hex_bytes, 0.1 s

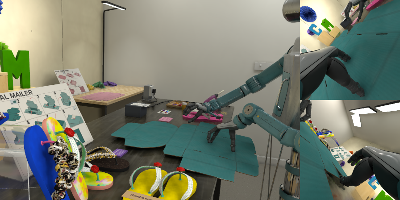R 235 376 1484, -71 62 -33, -44 -76 -48, 51, tips 15 14 124, 21 80 126, 4 80 125. L 350 421 1177, -13 99 6, 76 14 -63, 96, tips 13 13 123, 21 -99 126, 3 -102 125. Base. Camera 1337, 1 19 98, 100 -4 0

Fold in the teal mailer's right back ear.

80980080A8008008007668008008008008008008008008007FF8017F987A7D980A21C7FD814807800800800800800800800800800
